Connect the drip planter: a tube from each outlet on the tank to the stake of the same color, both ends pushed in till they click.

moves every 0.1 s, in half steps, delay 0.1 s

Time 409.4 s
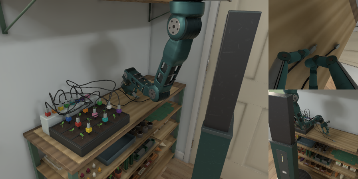C524 R505644552544577546589468469019t500482652i489494632m481511652e533599466

hold
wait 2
R511502517493498492500
R519504531488496486500
R515512526491498489500
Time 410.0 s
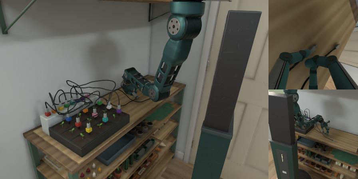C524 R506644554545577545589465470018t500483652i489494632m481511652e532598467

R507522512495500493500
R503526501
R499524498
hold
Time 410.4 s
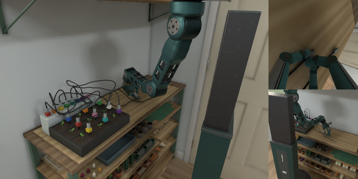C524 R508648557550576542587459472018t500483652i489494632m481511652e530596472

R499506498t500500501
Rt500499502
R502504499
Ri496498490m508495500
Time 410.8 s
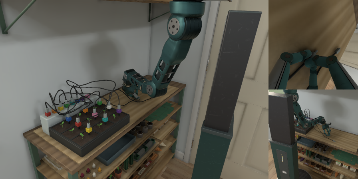C524 R508650557549576543587459472016t500486652i489494632m481511652e530596472

Rt500497501i492495485m521488488
Rt500511497i492496485m521488487
Rt500522491i495497487m521488486
Ri498499489m520488485
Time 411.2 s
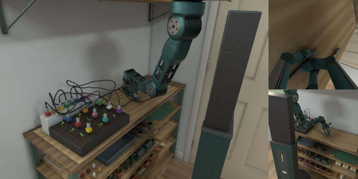C524 R508649557549576543587459472016t500485653i482490619m488507650e530596472

Ri499500491
Rt500518490i500500491m523487484
Ri501500491
Ri501501493
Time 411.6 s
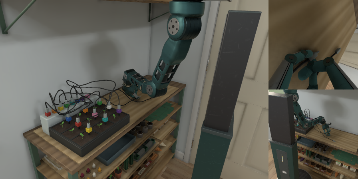C524 R508650557549576542587459472016t500489654i480489606m486508651e530596472

hold
hold
R501472497500500506500
R500438494501500513500
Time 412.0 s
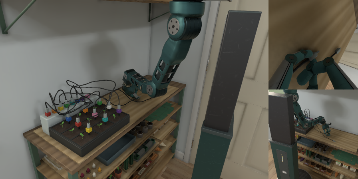C524 R508650557549576542587459473016t500489654i481489599m486508651e530596472

R498408494502500516500
R497396493503502518500
R497388493503502518500
R494388491503500518500
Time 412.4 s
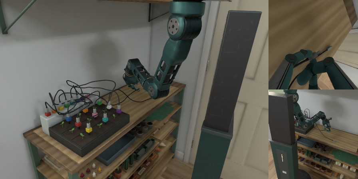C524 R508633556540581543591470472016t500489654i482489599m487508651e533597470

R493388492505500522500
R489390489509500527500
R477396481516496534500
R464404476523490540500
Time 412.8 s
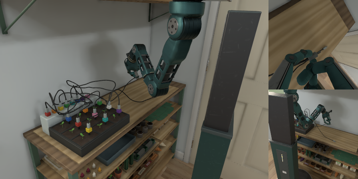C524 R505606553523584549595491472016t500489654i482489599m487508651e532596474

R449412469522484543500
R435422464518480540500
R428434460513478538500
R420442457508474536500
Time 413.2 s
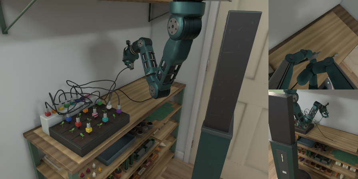C524 R494590548495579561596520482016t500489654i482489599m487508651e534597471

R417452456502472532500
R414460453497472529500
R411468450491470530500
R410478448485468528500
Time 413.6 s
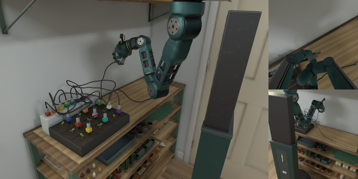C524 R473578536461573557589545503016t500489654i482489599m487508650e532597471

R410488448480468525500
R409498446473468524500
R413514445463468521500
R417530445456470518500
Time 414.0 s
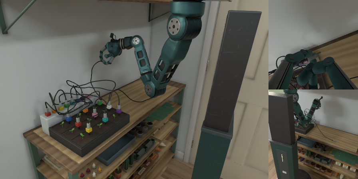C524 R453576524437571532577562513016t500489654i482489599m487508650e529596472

R426548450445474514500
R437564457437478510500
R451580466433486506500
R466590475431492500500
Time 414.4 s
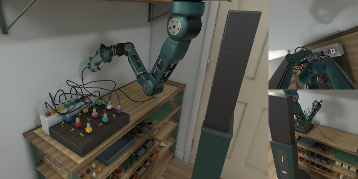C524 R438587512429570490570571498016t500489654i482489599m487508650e526595473

R480596482431498496500
R487598490435502494500
R493584494445504492500
R497562499460506492500
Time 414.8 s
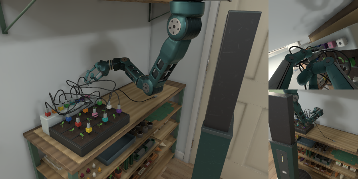C524 R434607508431558457572560465016t500489654i482489599m487508650e525594474

R500534500479504496500
hold
R499502498
hold
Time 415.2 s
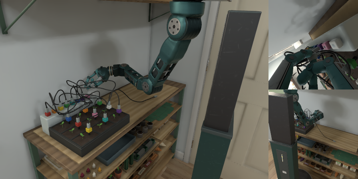C524 R433613508432553450573552456016t500489654i482489599m487508650e525593475

hold
hold
hold
hold
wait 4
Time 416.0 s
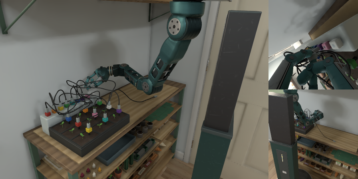C524 R433613507432554450573552456016t500489654i482489599m487508650e525594475

hold
hold
hold
hold
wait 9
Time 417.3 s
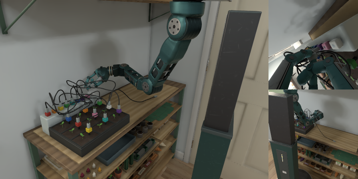C524 R433613507432554450573552456016t500489654i482489599m487508650e525594475

hold
hold
hold
hold
hold
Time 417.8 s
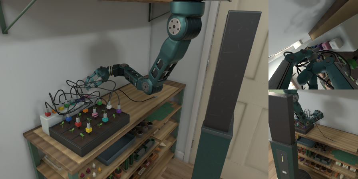C524 R433613507432554450573552456016t500489654i482489599m487508650e525594475

hold
hold
hold
hold
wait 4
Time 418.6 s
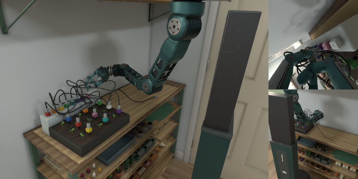C524 R433613507432554450573552456016t500489654i482489599m487508650e525594475

hold
hold
hold
hold
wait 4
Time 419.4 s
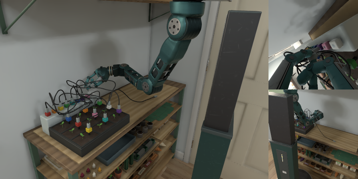C524 R433613507432554450573552456016t500489654i482489599m487508650e525594475

hold
hold
hold
hold
hold
